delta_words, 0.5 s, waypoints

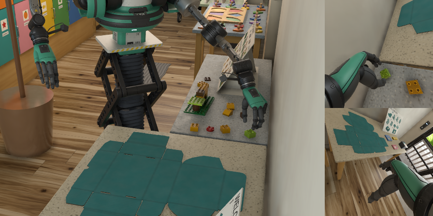R -412 632 1536, 0 100 0, 44 0 -90, 96, tips 15 -12 123, 21 106 124, 4 106 125, -13 107 122, -28 104 102. L 354 784 1491, -1 100 -2, -45 1 89, 47, tips 15 -16 124, 23 -78 126, 6 -78 125, -10 -40 66, -21 -39 60. Base. Camera 843, 1 44 90, 100 -2 0

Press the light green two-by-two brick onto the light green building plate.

R right 0 L right 6 down 41 near 1 tipaway 0 open 1i500500500m500500500l500500500 B500500500
